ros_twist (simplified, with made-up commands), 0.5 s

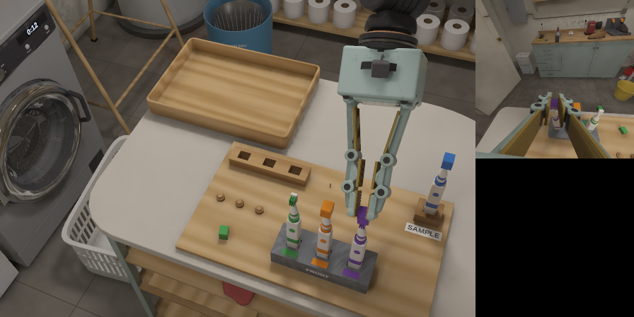R 683 234 1124, -13 76 -63, 98 1 -19, 17. Camera 629 723 1839, 30 -55 -78, -91 -40 -8

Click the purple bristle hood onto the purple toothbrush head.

twist: {linear: {x: -0.007, y: 0.001, z: -0.012}, angular: {x: -0.15, y: -0.34, z: 0.00}}
gripper: {position: 0.009}
